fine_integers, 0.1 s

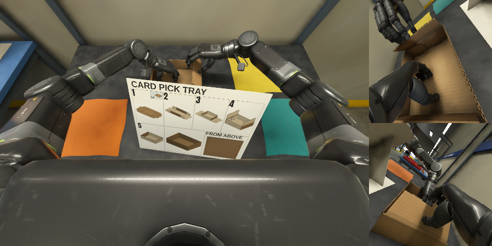R 522 -46 115, 2 54 -84, 3 84 55, 47, tips 15 14 124, 21 77 125, 4 76 125, -13 77 121, -27 79 109. L 528 84 17, 1 0 -100, -23 97 0, 51, tips 15 -14 125, 21 -80 125, 4 -79 125, -12 -80 122, -28 -82 109. Base. Head 0 66. Camera 57 -2 574, 39 0 -92, 0 -100 0
52222,-4591,11514,564,29990,8898,4726,1466,1418,12450,2093,7656,12521,411,7630,12528,-1251,7650,12114,-2723,7881,10923,52809,8402,1733,-3637,31126,33,5079,1533,-1367,12460,2076,-7969,12520,443,-7924,12512,-1210,-8017,12192,-2776,-8237,10928,0,0,0,8,11519

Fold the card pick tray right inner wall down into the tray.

52306,-3722,10758,564,29981,8962,3903,1554,2205,12359,2085,7650,12514,414,7650,12533,-1248,7666,12115,-2728,7898,10921,52578,8487,371,-3564,31206,92,3577,1342,-1987,12440,2076,-8173,12580,442,-8131,12637,-1213,-7998,12190,-2732,-8274,10896,11,7,5,11,11515
